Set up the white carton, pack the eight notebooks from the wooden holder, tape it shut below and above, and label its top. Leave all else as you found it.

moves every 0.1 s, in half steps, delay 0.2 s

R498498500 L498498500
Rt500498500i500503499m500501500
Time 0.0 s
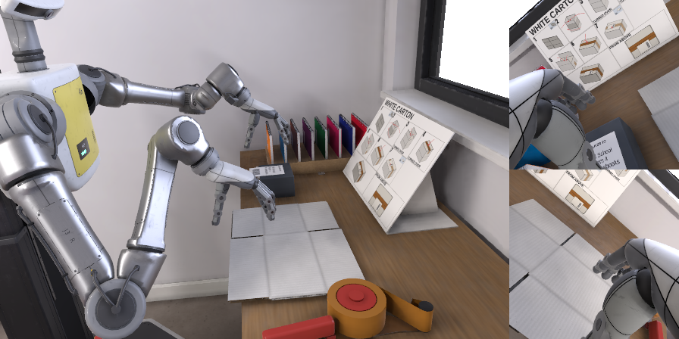C522 R484601440500600500599500515104t509490633i525612635m507613635r489613631e426615386 L501589528500600500401500485104t509510633i525388635m507387635r489387631e435566600

Rt499491496i500512494m500507496r500503498
Rt498481490i500521487m500513491r500512493
Rt498477486i500524482m500520485r500522486
Rt498481487i500519482m500520484r500521484
Rt499489491m500513489r500518484
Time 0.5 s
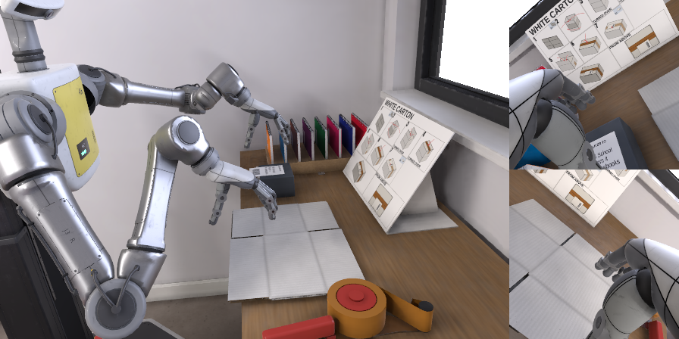C522 R484601440500600500599500515104t507476626i525628627m507622629r489621627e426615386 L501589529500600500401500485104t509510633i525388635m507387635r489387631e435566600

Rm500509492
Ri500501498r500505495
Ri500498501m500501499r500499501
R513498485500486500500t500503502i500495505m500495505r500495505 L499502486500502500500t501496501i500504501m500504500r500504500
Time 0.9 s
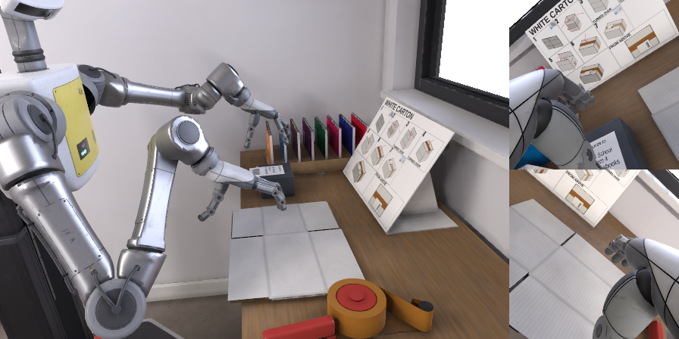C522 R484601440500600500599500515104t506461615i525642612m507641614r488643609e426615386 L501589528500600500401500485104t509510633i525388635m507387635r489387631e435566600

R538498464500464500500t501507504i500492508m500491508r500492508e493462424 L504508464500508500500t501493501i500507501m500507500r500507500
R555496447500448500500t501508508i500490509m500489510r500490509e494442398 L509514445500510500500t501491500i500509500m500510500r500510500
R560494438502444500500t501511509i500489509m500489509r500489509 L510516439500510498500t502490500i500510500m500510500r500510500
R560494440502444498500t501509507i500494505m500495504r500494505 L508518441500512498500t502490500i500510500m500511500r500510500
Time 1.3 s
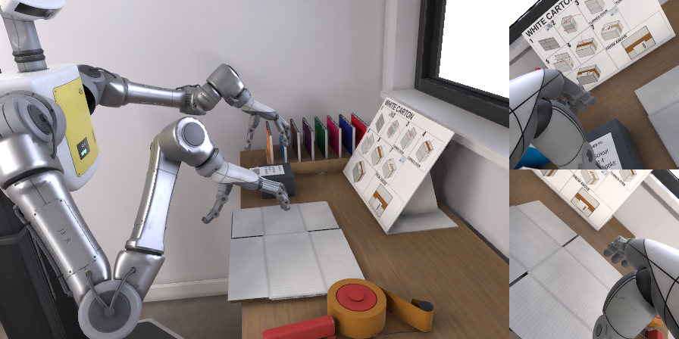C522 R489601435499600499595501532104t506466618i525636619m507635619r488637615e425608374 L502591524499600500401499488095t510504634i525394636m506393635r489392631e438567595

R559494444502444498500t500504502i500495504m500496503r500495504 L507520445500512500500t500495500i500502500m500502500r500506500
R559494444502444498500i500496503m500497503r500496503 L505522448500510500500t501480500i499510500m500506500r500505500
R561496442502446498500m500497503 L507524449500510498500t500499500i500500499m500502500r500502500
R561500442502446498500e537454488 L505526452498510498500t500501500i500502500m500503500r500502500
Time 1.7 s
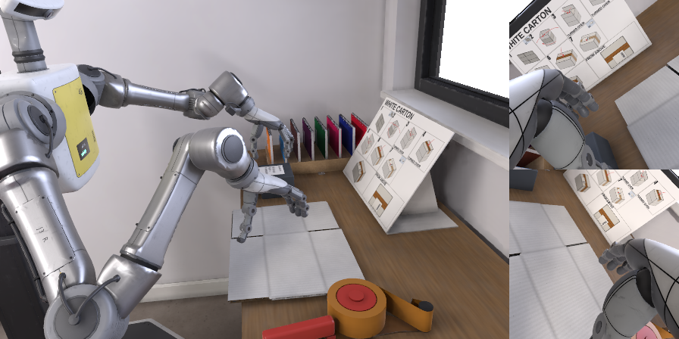C522 R502601423499600499574501567104t507475626i525627626m507627626r488628623e426597362 L504595511499600501400499496075t511494634i525403636m506402635r489403631e442570587

R561502444502444500500e546456499 L505528454498510500500m500501500
R559504446502444500500t500501501 L505532456498510500500
R559506444500446498500t499500501i500497501m500498500 L505534458500508498500
R559508444500446498500t498510504i500490503m500494501 L505536458500508498500
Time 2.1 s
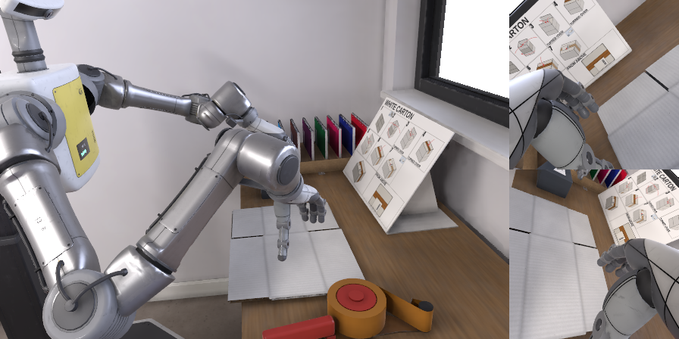C522 R515602411499600500541500591104t507474625i525624628m507624629r488625624e435587361 L506601501499600500400499504069t512491634i524406636m506406635r489406631e445573580

R559510446500446498500t500499499i500501500m500500499 L503536458500508500500e508512469
R559510448498444498500t500501499i500504499m500502500e583426543 L505536458498508500500e508512469
R557510446498444498500t499500500i500502499m500501500e589410553 L505536458498510498500e506514468
R542504459498460498500t499515505i500491503m500496501e571426550 L502528470
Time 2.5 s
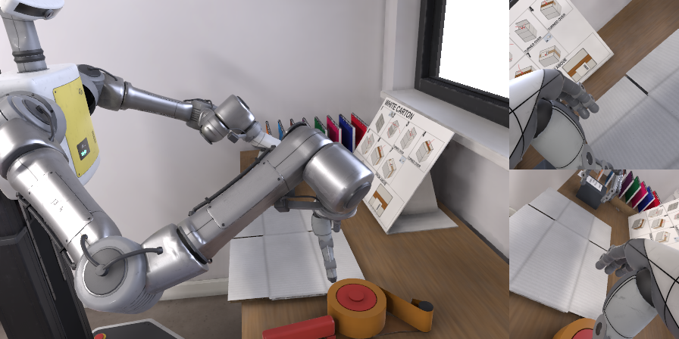C522 R528605399499600501501499600104t507478628i525621629m507622629r488625624e450574366 L507609491499600501400499510069t512491634i524406636m506406635r489406631e446576573

R517498481498482498500t500501500i500501500m500501500
Rt499505501i500499501m500499500
Rt499494497i500505498m500502500r500499501 L496496500
Rt499496498m500502500r500499500
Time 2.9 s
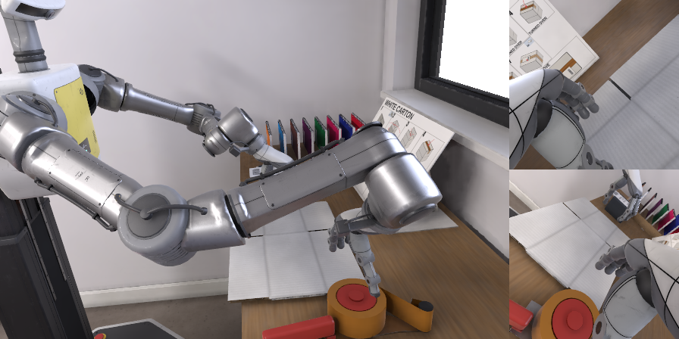C522 R535606392499600501477499597104t508484629i525620630m507622629r488625624e459565372 L508614486500600500401500513069t512491634i524406636m506406635r489406631e447578570

Ri500503498
Rm500501499
R494496506r500501500 L498496504
L496496504
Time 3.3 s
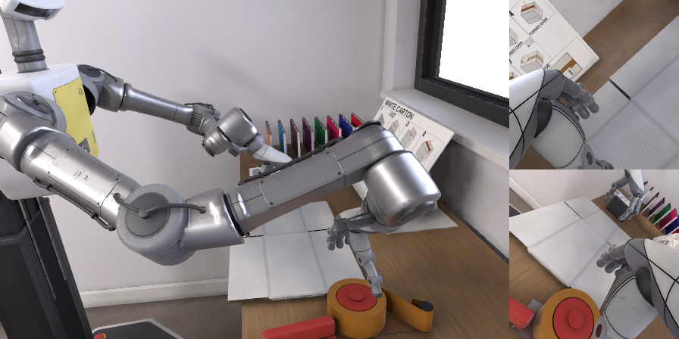C522 R535606392500600500478500597104t508479627i525623628m507624629r488624625e459565372 L508614486500600500401500513069t512491634i524406636m506406635r489406631e447578570

hold
hold
R498500502 L498502502
R498520502 L498512502
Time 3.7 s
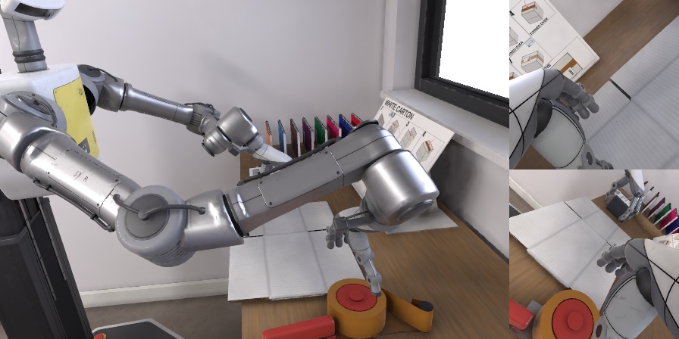C522 R535606392500600500478500597104t508479627i525623628m507624628r488625625e458565372 L508614486500600500401500513069t512491634i524406636m506406635r489406631e446578571

R496540502 L498526502
R496550502 L498534502
R498550502 L498534502
R498550500 L498532500
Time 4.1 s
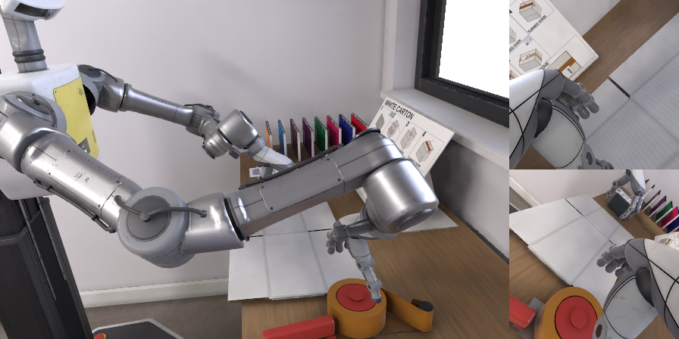C522 R535612392500600500478499597104t508479627i525623628m507624628r488625625e458568373 L508618486500600500401500513069t512491634i524406636m506406635r489406631e445580570

R496550502 L496532500
R496550502 L496534502
R498546500 L498532502
R498526502 L498518502
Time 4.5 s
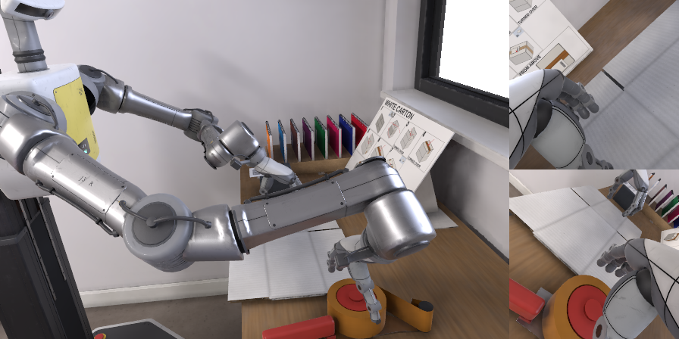C522 R535623392500600501478499597104t508479627i525623628m507624628r488625625e459572376 L508625486500600500401500513069t512491634i524406636m506406635r489406631e443584570

hold
L496498502
hold
hold
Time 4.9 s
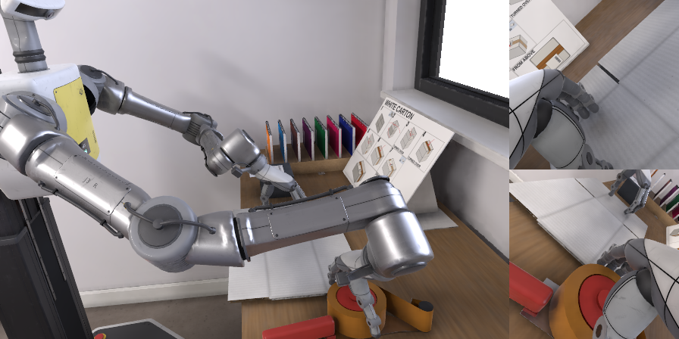C522 R535629392500600500478500597104t508479627i525623628m507624628r488625625e459573377 L508629486500600500401500513069t512491634i524406636m506406635r489406631e442586570

R496498502
hold
R494496502
hold
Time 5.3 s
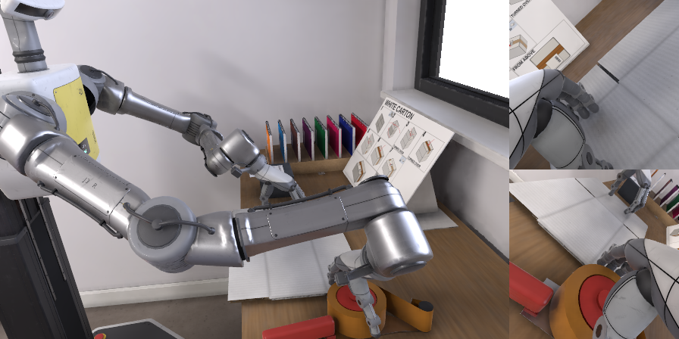C522 R535629392500600500478500597104t508479627i525623628m507624628r488625625e459573377 L508629486500600500401500513069t512491634i524406636m506406635r489406631e442586570

hold
hold
Rt500503502i500498502m500497503r500496503
Rt501505502i500497502m500496503r500494503
Rt500503501i500496503m500495503r500494503
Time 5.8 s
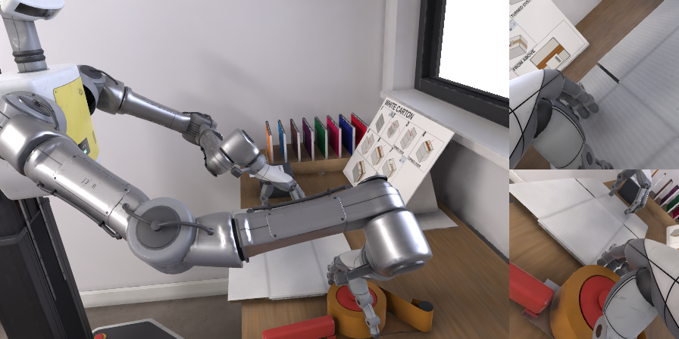C522 R535628392500600500478500597104t508480628i525623628m507623629r489624625e459573377 L508629486500600500401500513069t512491634i524406636m506406635r489406631e442586570

Rt500500499i500495503m500494503r500494503
Rt500501501i500495503m500495503
Rt500503502i500495503m500495503r500496503
Rt500504503i500495503m500495502r500496502
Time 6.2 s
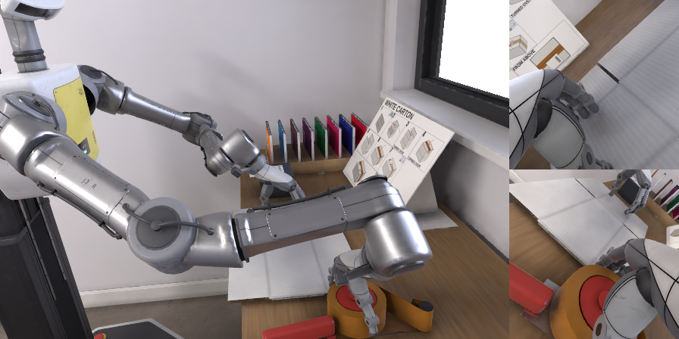C522 R535628392500600500478500597104t508482629i525617632m507616633r489616629e459573377 L508629486500600500401500513069t512491634i524406636m506406635r489406631e442586570

Rt500505502i500494502m500495501r500495501
Rt501505502i500499500m500495500r500495500
Rt500500499m500495500r500495500
Rt500499499m500494500r500495500
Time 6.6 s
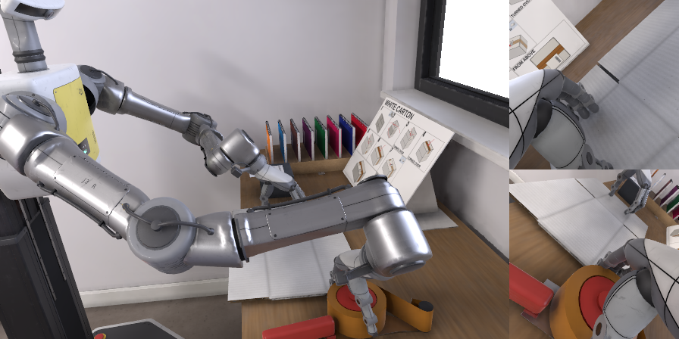C522 R535628392500600500478500597104t508486631i525613634m507610635r489610631e459573377 L508629486500600500401500513069t512491634i524406636m506406635r489406631e442586570

Rt500507502i500497501m500497501r500498500
Rt500522505i499489503m500494501
Rt501535504i499482504m500491501
Rt500536503i499482503m500487500r500493501
